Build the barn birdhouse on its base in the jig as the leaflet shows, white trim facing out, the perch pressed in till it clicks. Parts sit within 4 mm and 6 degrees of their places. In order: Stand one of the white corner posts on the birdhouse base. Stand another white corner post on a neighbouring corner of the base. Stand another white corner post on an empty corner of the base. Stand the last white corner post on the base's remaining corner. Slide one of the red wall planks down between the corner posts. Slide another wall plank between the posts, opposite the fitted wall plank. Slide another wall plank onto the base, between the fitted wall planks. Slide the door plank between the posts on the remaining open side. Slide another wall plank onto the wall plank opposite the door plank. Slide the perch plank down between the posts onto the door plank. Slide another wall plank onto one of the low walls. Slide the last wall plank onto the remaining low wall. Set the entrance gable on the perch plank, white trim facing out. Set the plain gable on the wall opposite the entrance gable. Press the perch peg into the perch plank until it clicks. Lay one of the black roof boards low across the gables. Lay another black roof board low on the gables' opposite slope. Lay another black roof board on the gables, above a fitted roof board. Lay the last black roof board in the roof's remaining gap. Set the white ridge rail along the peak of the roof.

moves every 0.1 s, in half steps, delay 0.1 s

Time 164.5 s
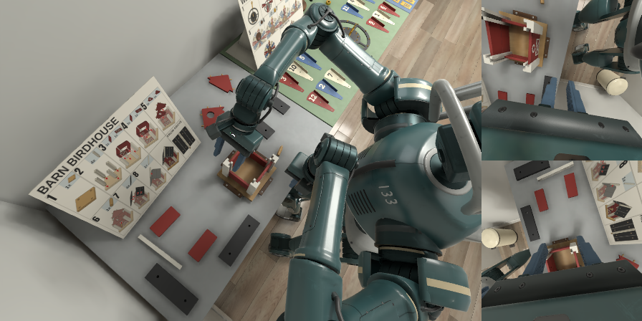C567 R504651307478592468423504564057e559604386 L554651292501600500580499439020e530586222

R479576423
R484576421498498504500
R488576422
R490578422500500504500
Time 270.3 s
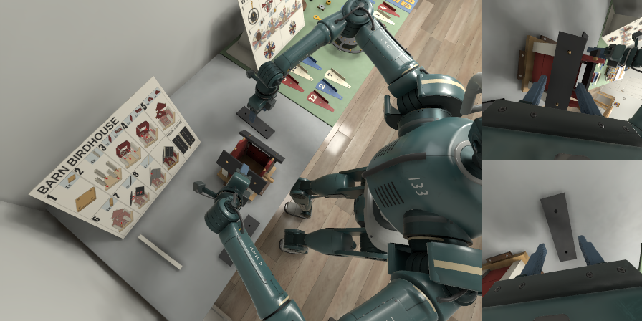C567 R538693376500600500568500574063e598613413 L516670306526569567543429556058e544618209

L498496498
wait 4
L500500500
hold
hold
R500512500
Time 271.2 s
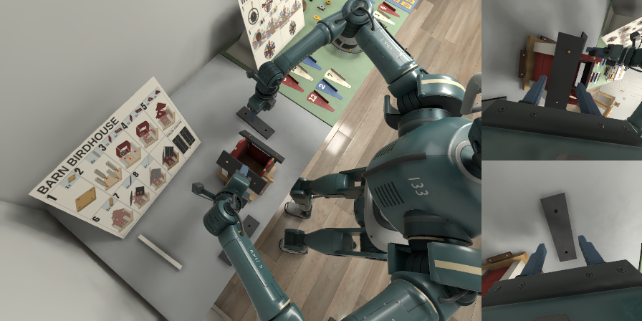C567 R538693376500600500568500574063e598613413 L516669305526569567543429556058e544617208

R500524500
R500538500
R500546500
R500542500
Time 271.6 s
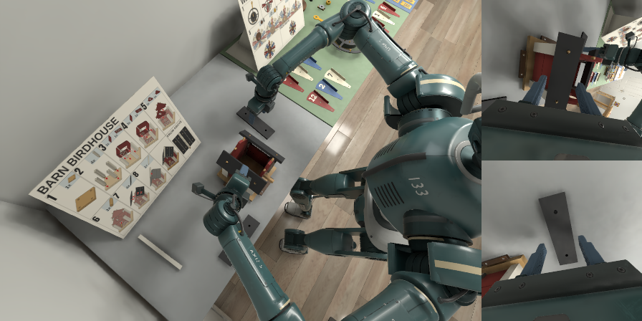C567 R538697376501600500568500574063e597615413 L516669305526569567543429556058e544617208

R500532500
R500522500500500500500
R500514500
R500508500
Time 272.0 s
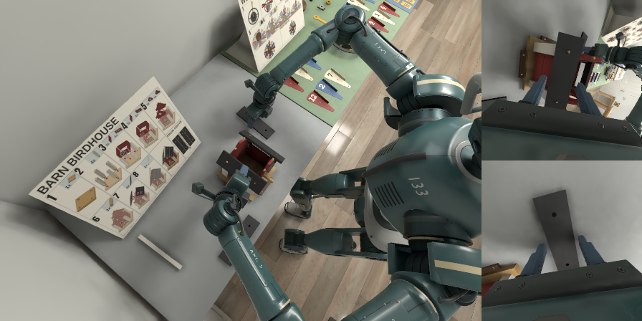C567 R538705376501600499568500574063e595618412 L516669305526569567543429556058e544617208

R500504500
R500502500
R500502500500500500460
R500500500500500500460
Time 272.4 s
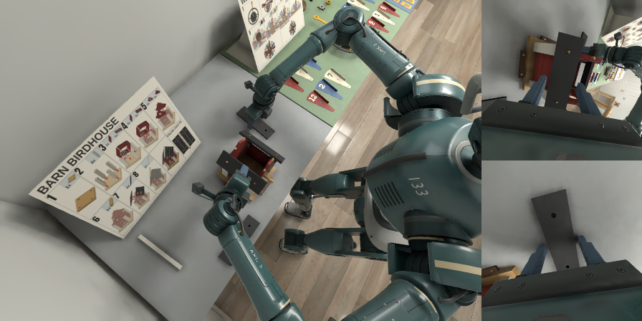C567 R538706376501600500568500574063e595619412 L516669305526569567543429556058e544617208

R500500500500500500460
R500500500500500500460
R500500500500500500490
R500500500500500500490
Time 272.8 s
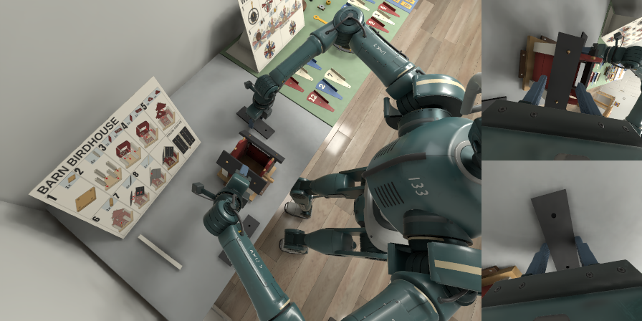C567 R538706376501600500568500574050e595619412 L516669305526569567543429556058e544617208

R500500500500500500490
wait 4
R500486500 L491496493499506506505
R500470498e502482500 L484492486496512514500
R499452496498500502500e508472503 L480490481494518519500
R501438492496498503500 L479494477493522523500
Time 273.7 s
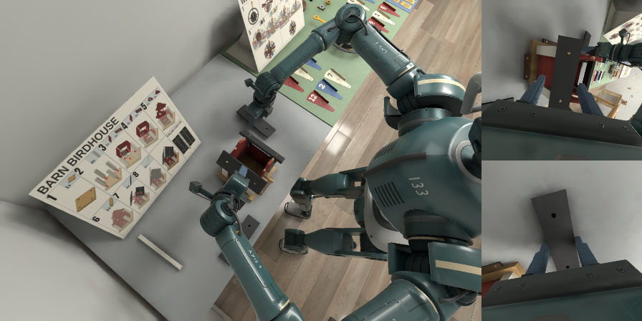C567 R538702375501600499568500574050e596617412 L514667303525572565551434555063e544616208

R503426476485494508500 L483498478493524525500
R503416458476492515500 L487502476491526525500
R505416444473492519500 L493506475491526523500
R506422436473494521500 L497510475491526521500
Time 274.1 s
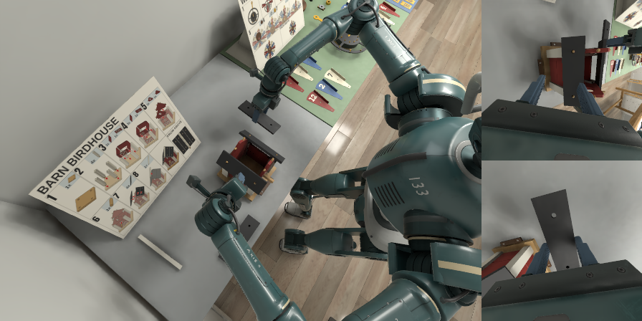C567 R539685369492599486564516575050e602612416 L510667298522580555572448546063e544614209

R504430432473496521500 L501512474491526521500
R501436430473496523500 L505512474491526521500
R495444425473496523500e513494506 L507512475489528521500
R490450422473498523500e504492500 L507512473490528519500
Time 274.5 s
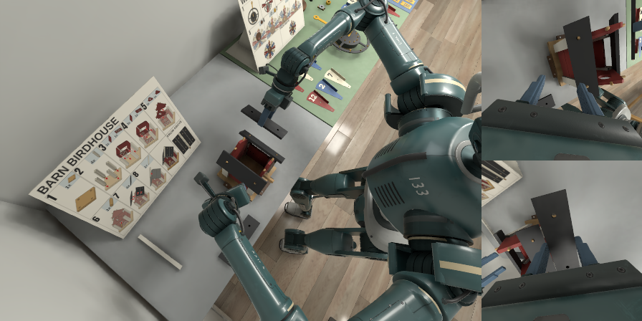C567 R539670353476591467557541572050e609610419 L511670292519587546587464533063e545613208

R484458417473498523500 L505512472492528519500
R480468417473498523500 L507512473492528517500
R481478429475500519500 L508514471490530517500e505490493
R485488446482500514500 L508514471488530517500e505488495
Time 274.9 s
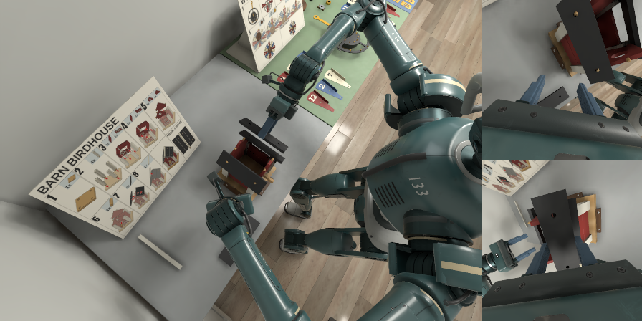C567 R535661335462578449547563562050e607610418 L513673286515592535597479514063e546611206

R490494465489500509500 L508514471490530515500e505492493
R494498481493500505500 L508514469490530513500e505496491
R497500492 L508516469488530513500
L508520469488530513500
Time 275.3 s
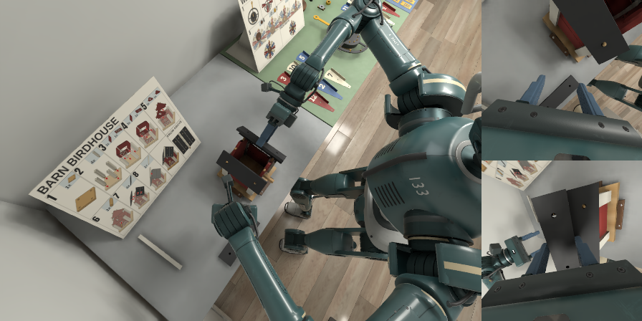C567 R534660329458571443543570557050e604611417 L514676279511596525599490493063e547610204

L508522469489532511500
L508522467489532511500
L508526467487532510500
L508530465487532510500
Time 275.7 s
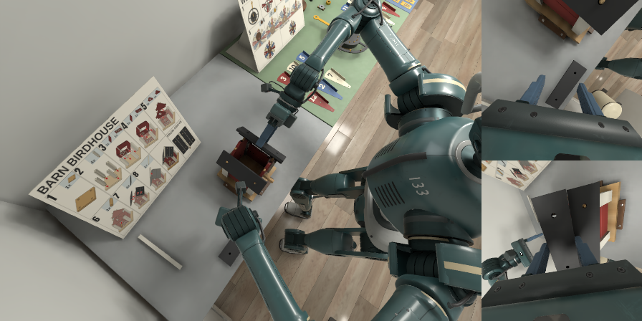C567 R533660328458571443543570557050e604611417 L516681272508599514595497469063e549610202

L511534463489532509500
L511534463489530509500
L510532467489526507500
L509528475491520505500
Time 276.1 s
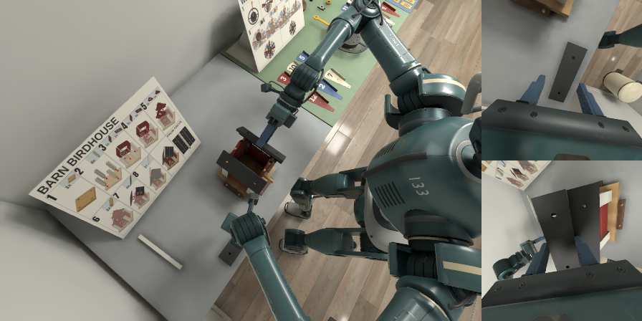C567 R533660328458571443543570557050e604611417 L519688264503600503585499448063e550612199

L506520483496512503500
L505510491498508502500
L502504496
hold
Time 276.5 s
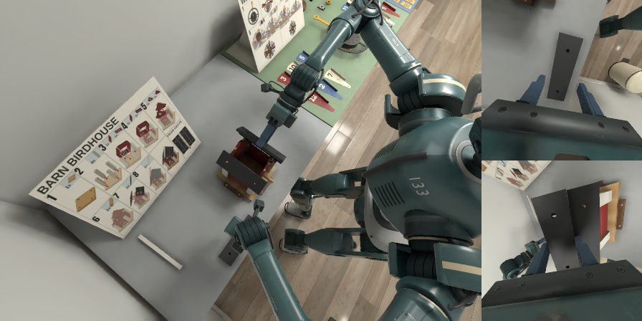C567 R533660328458571443543570557050e604611417 L520692261501600500580499440063e551613197

L500500500
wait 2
R498502498
R497506496498502500500
R495510493
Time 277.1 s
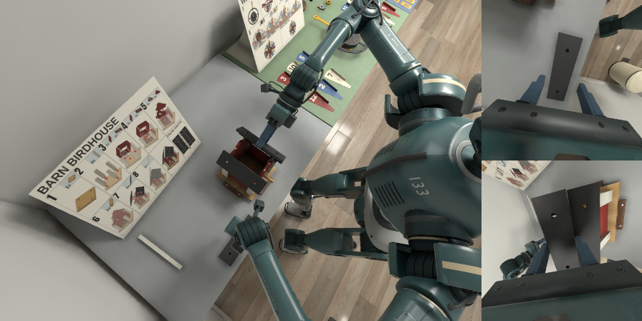C567 R533660328458571443543570556050e604611417 L520692261501600500580499440063e551613197

R495510493
R495508493
R497506494
R499504496500500498500
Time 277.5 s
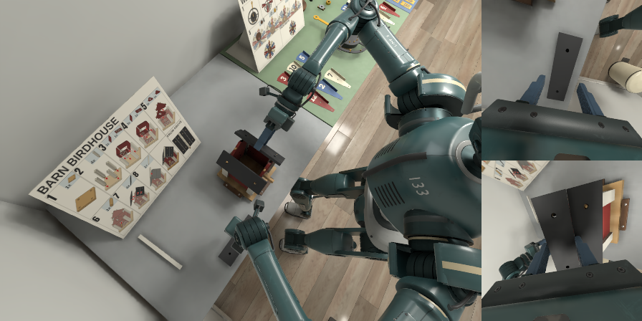C567 R532662327458571443544571556050e602612416 L520692261501600500580499440063e551613197

R498502500502500496500
R500502500504500497500
R500502498
R500502498504500499500
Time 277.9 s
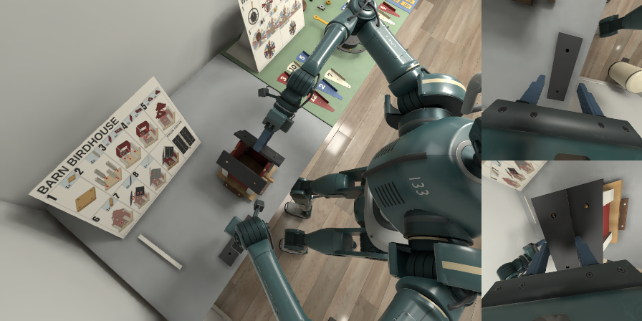C567 R532663326459573445545569557050e600611415 L520692261501600500580499440063e551613197

R498502500504500497500
R498500500504500497500
R500500500504500497500
R500502500
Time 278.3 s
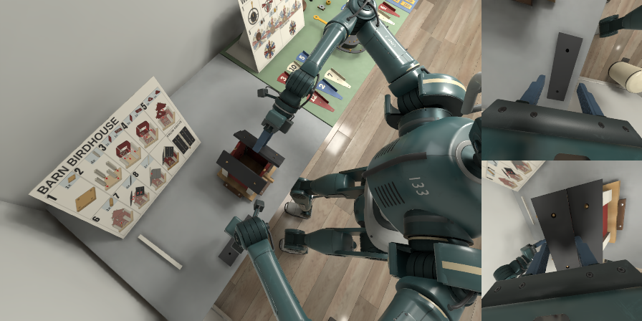C567 R532663326461575447546566559050e599610414 L520692261501600500580499440063e551613197

R498502498502500498500
R498502498502500496500
hold
R500500500502500498500
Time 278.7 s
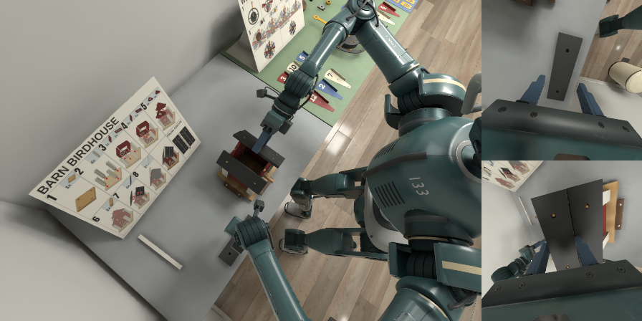C567 R531663326462577448548564560050e598610413 L520692261501600500580499440063e551613197

hold
hold
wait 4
R500500500500500500510
R500500500500500500508
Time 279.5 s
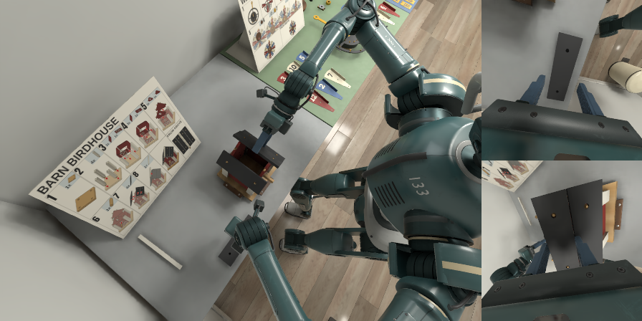C567 R531663326463578449548563561050e597609412 L520692261501600500580499440063e551613197

hold
hold
R502496502
R505490507
R509484511
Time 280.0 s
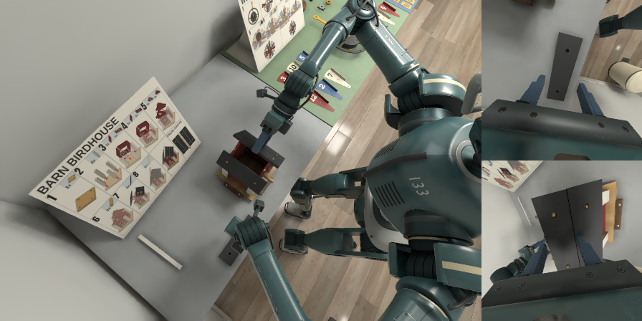C567 R532663326463578449548563561058e598609412 L520692261501600500580499440063e551613197

R509484511
R507486509
R503490504
R502494502
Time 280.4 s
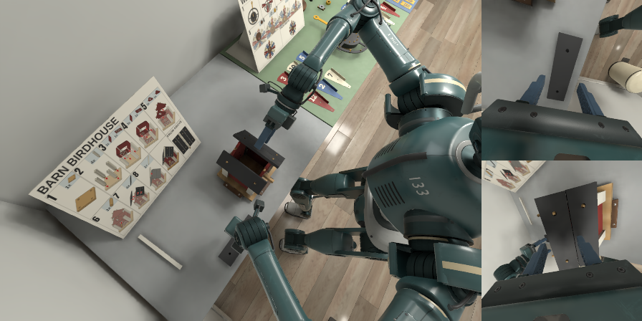C567 R533660328463578449548563561058e600608414 L520692261501600500580499440063e551613197

hold
hold
hold
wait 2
L500512500
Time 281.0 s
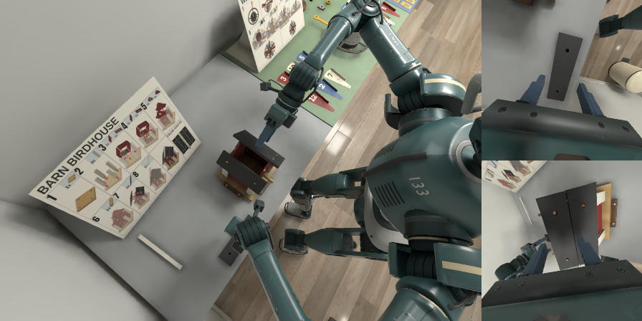C567 R533659329463578449548563561058e601608414 L520692261501600500580499440063e551613197

L500524500
L500538500e493508511
L498546500
L498542500
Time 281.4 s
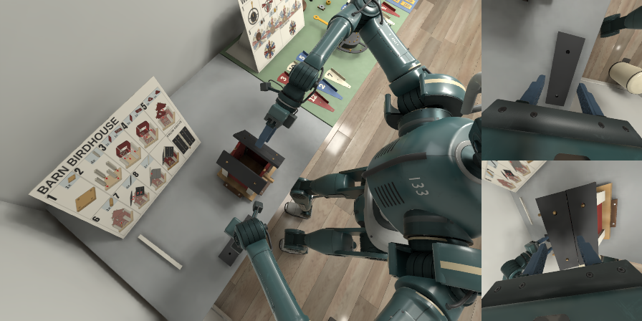C567 R533659329463578449548563561058e601608414 L520698261501600500580499440063e550614198

R500500500 L500534498
L500522500
L500514500
L500508500
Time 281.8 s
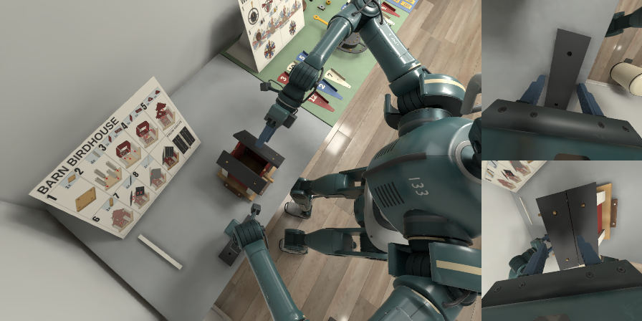C567 R533659329463578449548563561058e601608414 L520705261501600500580499440063e549618200

hold
hold
L500500500498500500460
L500500500498500500460
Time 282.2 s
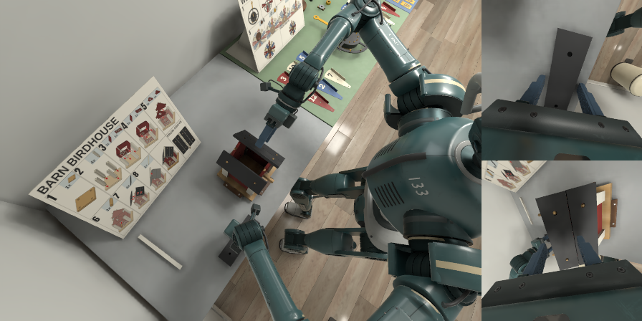C567 R533659329463578449548563561058e601608414 L520705260501600500580499440063e549618200

L500500500500500500460
L500500500502500500460
L500500500500500500490
L500500500500500500490
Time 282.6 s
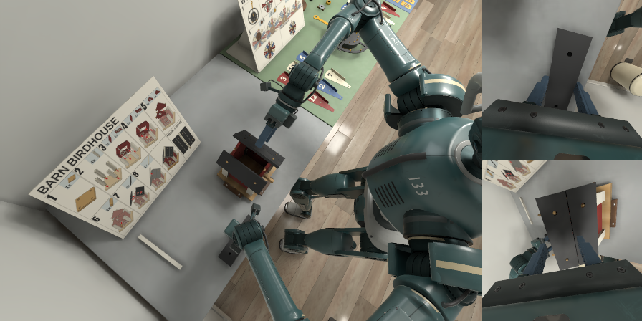C567 R533659329463578449548563561058e601608414 L520705260501600500580499440050e548618200

L500500500500500500490
hold
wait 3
R505494525 L500486500
R512488550 L500470500
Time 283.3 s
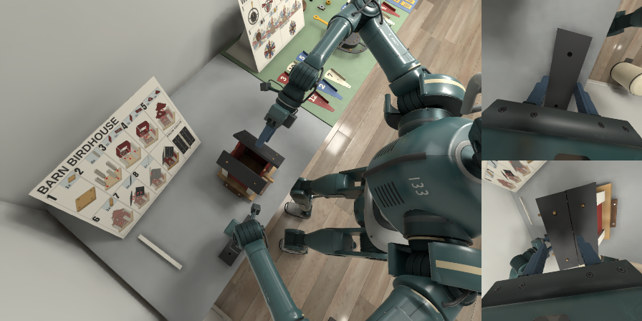C567 R533659329463578449548563561058e601608414 L520705260501600499580499440050e548618200

R515484558 L498450504502494498500
R513486554e547500524 L493436505504488497500
R509490539e534500516 L487438508509478493500
R505494523 L482446512511470489500
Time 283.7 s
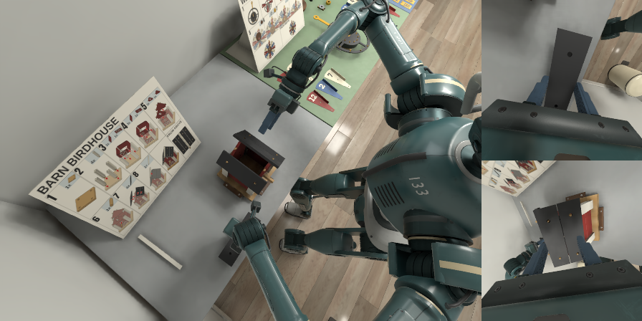C567 R536656340462577449548563561058e610610420 L519695261502600501583499444050e550614198

R503498510 L482452512512468487500
L486456514512466487500
L492460519510466485500
R500500498 L495464522510468485500
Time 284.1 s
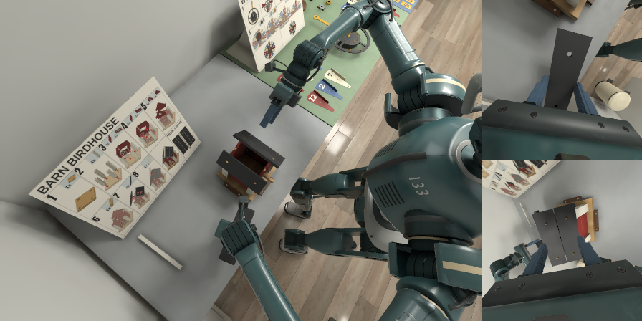C567 R537656343463578449548563561058e613610421 L516684264509599511594495465050e551612197

L499466526510468485500
L500468528508468485500
L502472534506468483500
L503474539506468481500e492488519
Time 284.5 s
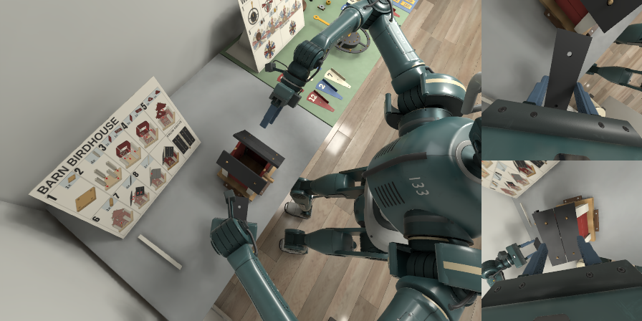C567 R537656343463578449548563561058e613610421 L515677269516596521598486489050e550611199

L505474543506470481500
L502474545506470481500
L502474549507470479500
L504474551505470478500
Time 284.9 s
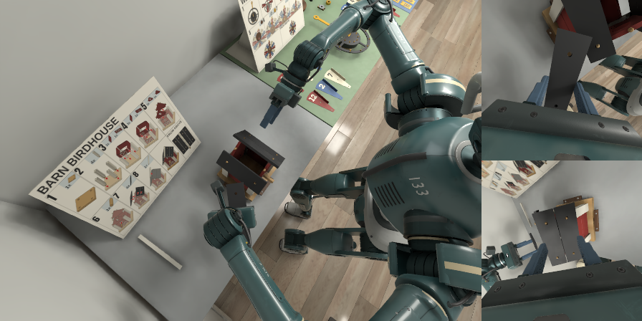C567 R537656343463578449548563561058e613610421 L516671279524592531595471511050e548609204

L506476549505470478500
L506476549505472476500
L504476551505472476500
L506478551503472476500
